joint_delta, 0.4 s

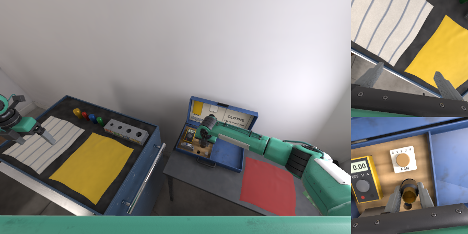R joints 47 29 -77 81 47 -74 76, 594 -167 49, 12 -5 -99, -37 -93 0, 34. L joints -13 87 4 110 84 -83 20, 441 545 322, 0 0 -100, 0 -100 0, 110. Torso joints 841. Base. Head 0 49. Camera 133 2 828, 65 0 -76, 0 -100 0

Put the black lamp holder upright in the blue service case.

R499495489486499516501466 L499499501500499500500500 B500500500 E501500
